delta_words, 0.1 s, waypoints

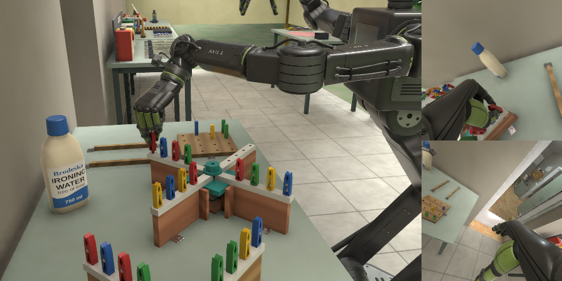R 176 81 1443, 0 100 0, -100 0 1, 96, tips 15 -12 123, 21 106 124, 4 106 125, -13 107 122, -28 104 102. L -143 334 847, 0 100 -5, 73 3 69, 0, tips 17 -35 124, 16 -56 126, 7 -45 63, -10 -43 56, -22 -41 51. Base. Camera 464, 0 38 93, 100 0 0

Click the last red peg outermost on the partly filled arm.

R right 0 tipaway 0t500500500 L down 3 tipaway 0t499490497i501511496m500500500r500500500l500500500 B500500500
